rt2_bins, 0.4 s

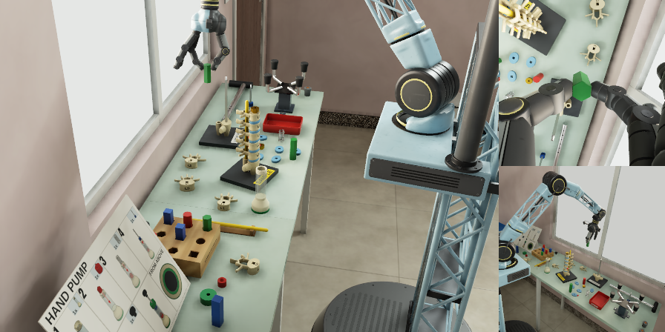R 761 -99 1167, -2 21 -98, 94 34 5, 16, tips 0 -21 175, 30 97 176, 0 18 177, -30 94 177. Camera 52 1510 1815, 28 -81 -51, -94 -33 2

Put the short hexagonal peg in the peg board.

0 121 156 121 127 128 116 253 128 128 128 128 128 128 128 128 128 128 128 128
